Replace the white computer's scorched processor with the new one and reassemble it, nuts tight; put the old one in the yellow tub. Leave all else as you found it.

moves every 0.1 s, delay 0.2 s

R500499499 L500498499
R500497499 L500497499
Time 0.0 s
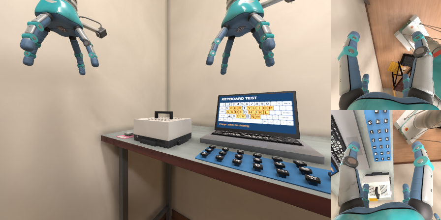C501 R544473322500600499400500495126t500427623i572500623m500572623r428500623e601433281 L439473320500600500600500507126t500573623i573500623m500427623r427500623e392432267 E497501

R500493499e502503505 L500493499e498501503
R500487498e502502508 L500488498e497499505
R500483499e502498507 L500484499e497494504
R500480499e501493506 L500479498e499490503
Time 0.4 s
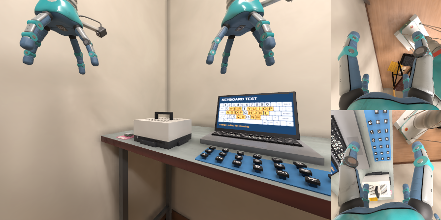C501 R544472322500600499400500495126t500427623i572500623m500572623r428500623e601435281 L439473320500600500600500507126t500573623i573500623m500427623r427500623e391434268 E497501

R500476498e499490505 L500475499e500487503
R500473498e498489505 L500473499e501486503
R500476499e499488504 L500476499e500485502
R500478500e499486503 L500478499e500484501
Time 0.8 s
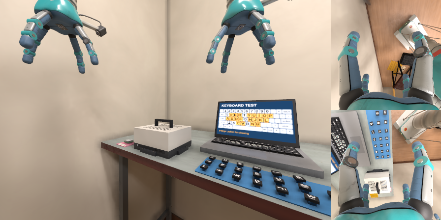C501 R544471321500600499400500495126t500427623i572500623m500572623r428500623e601441284 L439472320500600500600500507126t500573623i573500623m500427623r427500623e391438269 E497501

R500478499e499485502 L500478499e500484501
R500477499501500500500e499485502 L500478499e500484501
R500479499e500485502 L501479499e500484501
R500479499e499485502 L501479499e500483501
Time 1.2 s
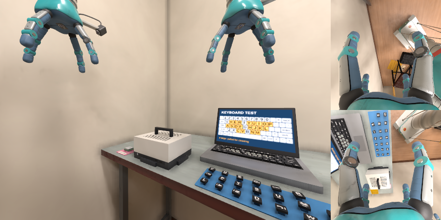C501 R544471322500600499400500495126t500427623i572500623m500572623r428500623e601444286 L439471320500600500600500507126t500573623i573500623m500427623r427500623e391440270 E497501

R500478499e498485502 L500478499e500483501
R500479499e499485502 L500479499e500484501
R500479499e499485502 L500479499e500484501
R500479499e499485502 L500479499e500484501
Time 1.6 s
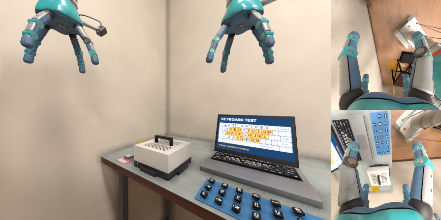C501 R544471322500600500400500495126t500427623i572500623m500572623r428500623e600446287 L439472320500600500600500507126t500573623i573500623m500427623r427500623e391442271 E497501

R500479499e499485502 L500479499e500484501
R500479499e498485502 L500479499e500484501
R500480499e499486502 L500480499e500485501
R500481499e499486502 L500481499e500485502
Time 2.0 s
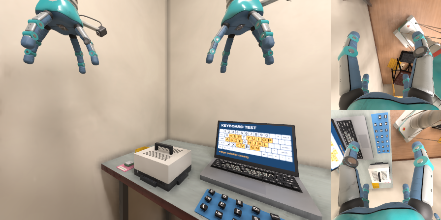C501 R544471322500600500400500495126t500427623i572500623m500572623r428500623e600449288 L439472320500600500600500507126t500573623i573500623m500427623r427500623e392444272 E497501

R500481499e499486502 L500481499e499485502
R500480499e499486503 L500480499e499484502
R500478499e498485503 L500478499e500483502
R500477499e498483502 L500477499e500484502
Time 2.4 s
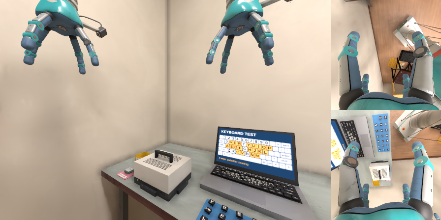C501 R544472322500600500400500495126t500427623i572500623m500572623r428500623e599451289 L439473321500600500600500507126t500573623i573500623m500427623r427500623e392445272 E497501

R500480499e499483501 L500479499e500486503
R500484499e501483500 L500483499e499487503
R500488499e502487500 L500489499e498491502
Re501493500 L500494499e498498502
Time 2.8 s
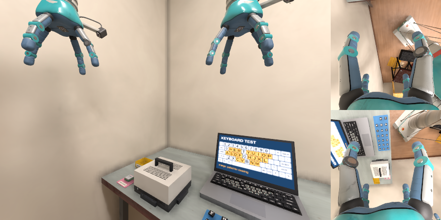C501 R544473322500600500400500495126t500427623i572500623m500572623r428500623e598453290 L439473321500600500600500507126t500573623i573500623m500427623r427500623e392448273 E497501

R500497498499500500500
hold
hold
R500498499
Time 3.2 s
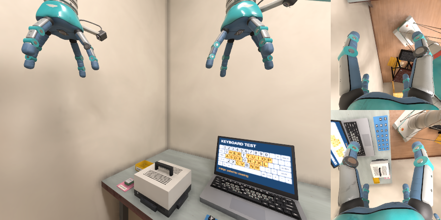C501 R544474322500600499400500495126t500427623i572500623m500572623r428500623e599453290 L439475321500600500600500507126t500573623i573500623m500427623r427500623e391449274 E497501

hold
E497510
E488534
E475567
E464599
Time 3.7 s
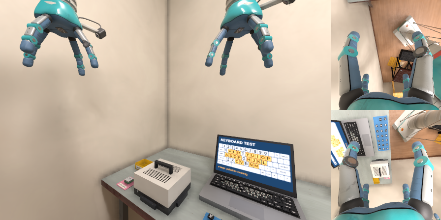C502 R543473322500600499400500494126t500427623i572500623m500572623r428500623e598452290 L438474320500600500600500507126t500573623i573500623m500427623r427500623e391448273 E496502

E456621
E453628
E456619
E465595
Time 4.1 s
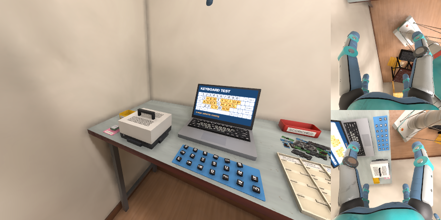C526 R528464328500600499402500479126t500427623i572500623m500572623r428500623e588442304 L425464310500600500597500522126t500573623i573500623m500427623r427500623e385439256 E487526

E478560
hold
hold
hold
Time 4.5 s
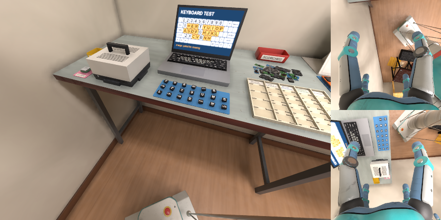C549 R513455334500600499406500465126t500427623i572500623m500572623r428500623e575434320 L413456301500600500593500537126t500573623i573500623m500427623r427500623e382430243 E479549

hold
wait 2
R499503498501501500500t500503500i497500500m500497500r503500500 L504506503501502499500t500497500i496500500m500503500r504500500e500500500
R497508497501502500500t500512500i489500500m500489500r511500500e503498499 L507514508502504499500t500488500i488500500m500512500r512500500e501499500
R496512496501503499500i488500500m500488500r512500500e504495498 L510520511503507498500t500488500i488500500m500512500r512500500e501499501
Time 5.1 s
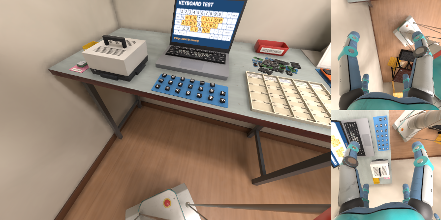C550 R513455335500600499406500465126t500428623i572500623m500572623r428500623e575434320 L413456301500600500593500537126t500573623i573500623m500427623r427500623e382430242 E479550

R496513495502503499500t500510499i489500499m500489499r511500499e503494497 L513525513503508497500t500490500i489500500m500511500r511500500e501503504
R495516495502503499500t500507499i490500499m500490499r510500499e503495497 L516531515504510496500t500493500i489500500m500511500r511500500
R494519494502504499500t500506500i489500500m500489500r511500500e503495497 L519536517505512496500t500495500i489500500m500511500r511500500
R494522492502504500500t500505500i488500500m500488500r512500500e502496498 L522538517507513495500t500495500i489500500m500511500r511500500
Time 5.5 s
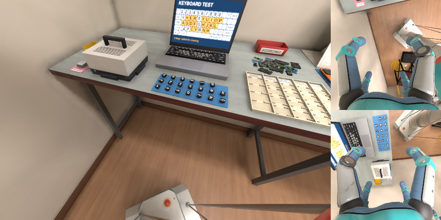C550 R511461333502600502405502468104t500441623i558500623m500558623r442500623e576432320 L418467307504600503596495526105t500559623i559500623m500441623r441500623e383430243 E479550

R495524490502504500500t500505500i488500500m500488500r512500500e501502501 L525540516508513493500t500494500i489500500m500511500r511500500e497530511
R495526488502504500500t500507500i488500500m500488500r512500500e499507503 L528540514508513492500t500493500i489500500m500511500r511500500
R494528487502504500500t500508500i488500500m500488500r512500500e498509504 L531539513509513491500t500492500i488500500m500512500r512500500
R495529485501504500500t500509500i488500500m500488500r512500500e498511505 L533538511511513490500t500491500i488500500m500512500r512500500
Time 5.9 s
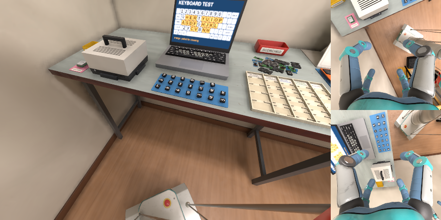C550 R508472330503600505403504475084t500448623i545500623m500545623r455500623e577431319 L428484315514598512599485506085t500552624i546500624m500454624r454500624e382441248 E479550

R496529483500504500500t500509500i488500500m500488500r512500500e498509504 L535536509512513488500t500491500i488500500m500512500r512500500
R497529482500504500500t500512500i495500500m500493500r507500500e498510504 L537534507514513486500t500490500i487500500m500513500r513500500
R498527481500503501500t500512500i495500500m500495500r505500500 L539531506516512485500t500488500i487500500m500513500r513500500
R500526480500503501500t500512500i496500500m500496500r504500500 L541527506520510483500t500487499i487500499m500513499r513500499
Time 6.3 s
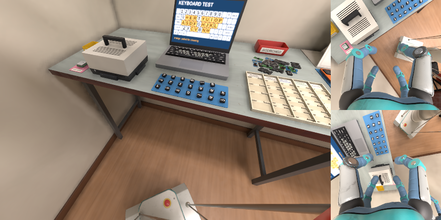C550 R506487323503600506402504481056t500460623i531500623m500531623r469500623e576436321 L446503321536590525593468479057t500540624i530500624m500470624r470500624e381458251 E479550

R501525479499503501500t500504499i491500498m500492498r508500498e499517505 L542522505524508480500t500487499i487500499m500513499r513500499
R501523479498502501500t500516494i473500488m500473488r527500488 L535512503527503479500t500487500i494500500m500506500r506500500
R501520480498502501500t500503499i496500499m500496499r504500499 L525504502528499480500t500488500i495500500m500505500r505500500
R502517482499502501500t500516495i483500492m500483492r517500492 L512497501528494482500t500493500i498500499m500502499r502500499e497554474
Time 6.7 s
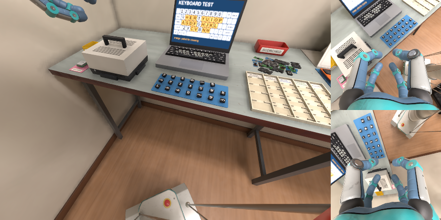C550 R505497315502600505401503485040t500470623i525500622m500524622r476500622e575441323 L462513323559568543580457458030t500526623i517500623m500482623r483500623e380473250 E479550

R503514483499502501500t500495503i514500505m500514505r486500505 L500492499527489484500t500490495i482500491m500519491r518500491e503568465
R502512484498501501500t500495503 L486490498526485487500t500496499i497500499m500503499r503500499e512576456
R502511486498501501500 L476491497523483490500t500486492i481500488m500519488r519500488e523577451
R502508488498501501500i507500502m500507502r493500502 L474494496517484494500t500503502i506500503m500494503r494500503e529564456
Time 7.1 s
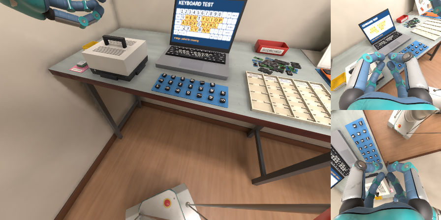C550 R506505308501600503401501488023t500479621i516500619m500516619r484500619e575445324 L466510324566528570574456448009t500514621i508500620m500492620r492500620e379497239 E479550

R503506490 L478497496511486497500t500498499i495500498m500506497r505500498e528545466
R502503494 L487498497506492499500t500502502i500500501m500502500r500500501e518524480
L495500499t500502501i501500501m500500501r499500501e507509493
Lt500503503i507500503m500494503r493500503e502502499
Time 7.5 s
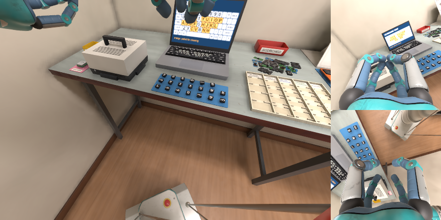C550 R507509303500600501401500489039t500474623i526500623m500526623r474500623e575448325 L456508323550506586581461456006t500511620i507500620m500492620r493500620e389523221 E479550

L501499500m500495502
hold
hold
hold
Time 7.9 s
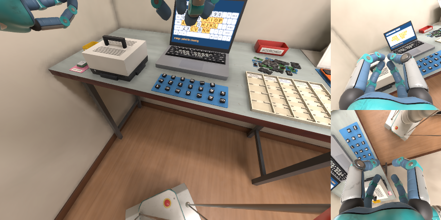C550 R507509303500600501401500489039t500474623i527500623m500526623r474500623e575448325 L455508323550505587581462456013t500514623i512500622m500487623r488500622e391526219 E479550

R501498499 L501498498
hold
hold
hold
hold
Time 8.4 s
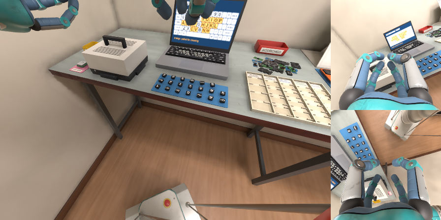C550 R507509303500600501401500489039t500474623i527500623m500526623r474500623e575448325 L455508323550505587581462456014t500514623i514500623m500486623r486500623e391526219 E479550

B507500497
B519500490
L499500503 B532499481
B543499474
R500500503499501500500 B552499470
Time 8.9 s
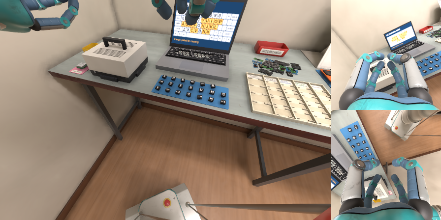C550 R507509303500600501401500489039t500474623i527500623m500526623r474500623e574448326 L455507323550505587581462456014t500514623i514500623m500486623r486500623e391526220 E479550

B558498468
B559497470
B557497473
B550496480
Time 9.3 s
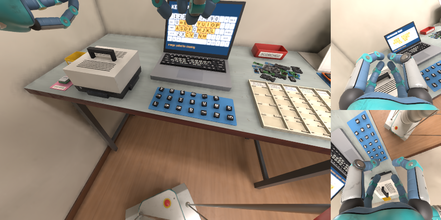C550 R507509303500600500401500490039t500474623i527500623m500526623r474500623e575448325 L455508323550505587581462456014t500514623i514500623m500486623r486500623e392526219 E479550

L501498498 B540496488
R501498496 B528495500
B514494511
B505493520
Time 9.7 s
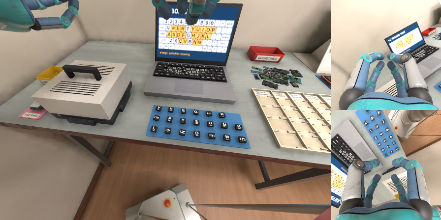C550 R507509303500600500401500490039t500474623i527500623m500526623r474500623e576448324 L456508323550505587581461456014t500514623i514500623m500486623r486500623e392526218 E479550

B505494524
L500498499 B509495534
R499499502500499500500 L499500502500499500500 B514496552
L497500501 B517497568
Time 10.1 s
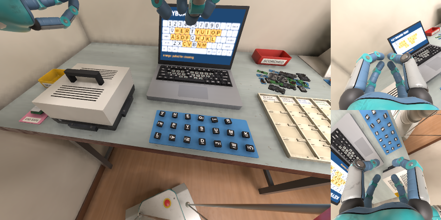C550 R507509303500600500401500490039t500474623i527500623m500526623r474500623e575448325 L456508323550505587581462456014t500514623i514500623m500486623r486500623e392526219 E479550

R498499500 B520499581
B522501585
B523504586
L499500500 B525507584
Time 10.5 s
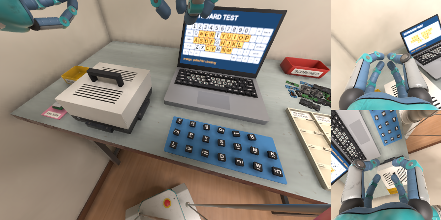C550 R507509303500600500401500489039t500474623i527500623m500526623r474500623e575448325 L455508323549505587581462457014t500514623i514500623m500486623r486500623e392526219 E479550

B525509575
B524511558
L501498500 B521514538
L502498500 B517516522
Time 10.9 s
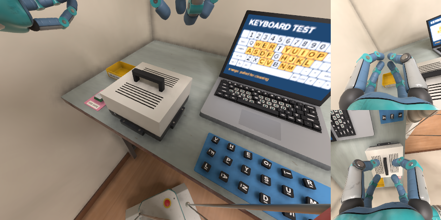C550 R506509303500600500401500489039t500474623i527500623m500526623r474500623e575448325 L455508323549505587581462457014t500514623i514500623m500486623r486500623e392526218 E479550

B512517511
R501498499 L502498499 B507518499
R502498497 L502497498
hold
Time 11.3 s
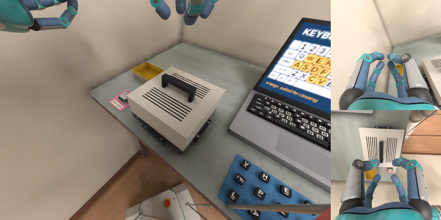C550 R507509303500600500401500489039t500474623i527500623m500526623r474500623e575448324 L455508323549505587581461457014t500514623i514500623m500486623r486500623e392526218 E479550

hold
hold
hold
hold
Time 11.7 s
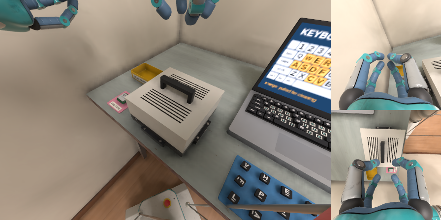C550 R507509303500600500401500489039t500474623i527500623m500526623r474500623e575448325 L455508323549505587581462456014t500514623i514500623m500486623r486500623e392526219 E479550

L501499499
hold
hold
hold
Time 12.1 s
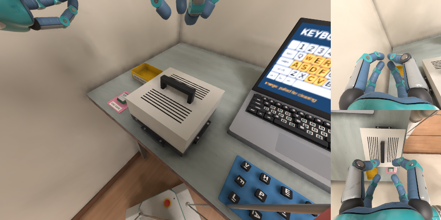C550 R507509303500600500401500489039t500474623i527500623m500526623r474500623e575448325 L455508323549505587581462456014t500514623i514500623m500486623r486500623e392526219 E479550

R500500499 L500500499 B500500500
R500505499e500515502 L500505499e506511498
R500513500e500530503 L500513500e510523497
R501520499e500537503 L501520498e512530496
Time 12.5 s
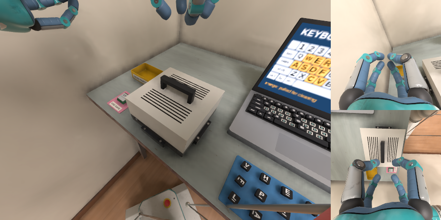C550 R507509303500600500401500489039t500474623i527500623m500526623r474500623e575448325 L455508323549505587581462456014t500514623i514500623m500486623r486500623e392526219 E479550

R501524498e499538503 L500523498e511530495
R499523499e499534502 L499523499e509527496
R499519500e499529501 L499520500e506525498
R500517500e500528501 L500518499e506525499
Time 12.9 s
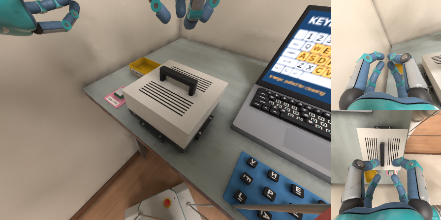C550 R507511303500600500401500489039t500474623i527500623m500526623r474500623e574456326 L455509323549505587581462456014t500514623i514500623m500486623r486500623e397530217 E479550

R501517499e500529501 L500517499e507525500
R500513499e499526501 L500513499e507524501
R500506499e499518501 Le506516502
L501499499
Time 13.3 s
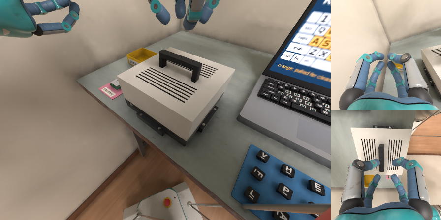C550 R507511303500600500401500489039t500474623i527500623m500526623r474500623e574459326 L455509323549505587581462456014t500514623i514500623m500486623r486500623e400532216 E479550

hold
R501499499 L501499499
L501500500
R501500500 Lt500496500i497500500m500503500r503500500
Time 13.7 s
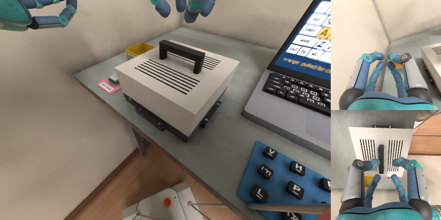C550 R507509303500600500401500489039t500474623i527500623m500526623r474500623e574460327 L455507323549505587581462456014t500514623i514500623m500486623r486500623e401533216 E479550

R501505503 L501505500497501502500t500494500i496500500m500505500r504500500
R501512506500501500500 L502513499493503503500i495500500m500505500r505500500
R501518509 L503520498490505504500t500496498i494500498m500506497r506500498
R501521509500501500500 L503525497488507506500t500487492i481500489m500519488r519500489
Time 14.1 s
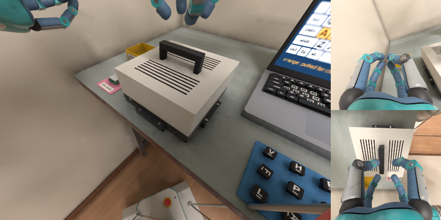C550 R507510303500600500401500489039t500474623i527500623m500526623r474500623e574461327 L455509323549507587582462457009t500511624i512500623m500488623r488500623e401533217 E479550

R500521506 L504530493486510507500t500501500i499500500m500501500r501500500
R500519502500501500500 L505534488483513508500t500502501
R500514500 L505536482481517509500
R501510499 L505535475480521508500
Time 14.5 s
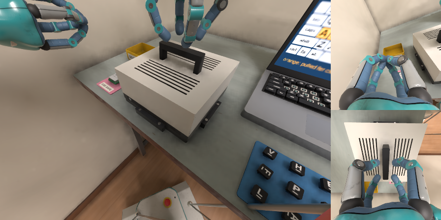C550 R507519307500600500400500490039t500474623i527500623m500526623r474500623e576466326 L457520321557526578580460455000t500507622i507500622m500493622r493500622e393527219 E479550

R500505499 L504529470481523506500
L503521467483523504500t500499500
L501513468486522502500
L500506470489521500500
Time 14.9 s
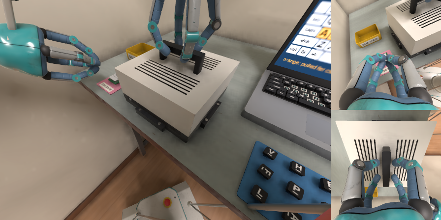C550 R507524307500600500400500491039t500474623i527500623m500526623r474500623e576470326 L459537311571552548570455445004t500509623i509500623m500491623r491500623e383515225 E479550

L499501475492517498500
L500499482494513498500
L506502497496508499500
L513506511
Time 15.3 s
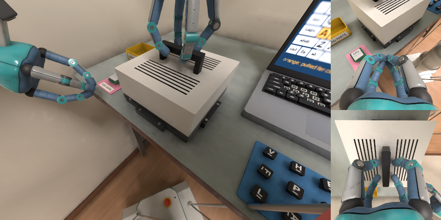C550 R507524307500600500400500491039t500474623i527500623m500526623r474500623e576470326 L459541297580558515552445435004t500509623i509500623m500491623r491500623e381511226 E479550

L515507516
L513506514
L510505510
L507503507
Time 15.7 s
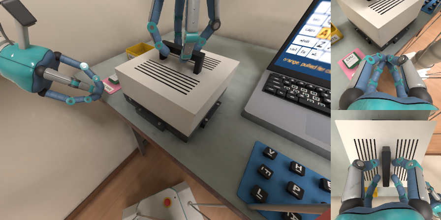C550 R507524307500600500400500491039t500474623i527500623m500526623r474500623e576470326 L463543300581558507547442433004t500509623i509500623m500491623r491500623e385512232 E479550

L504501504
hold
hold
hold
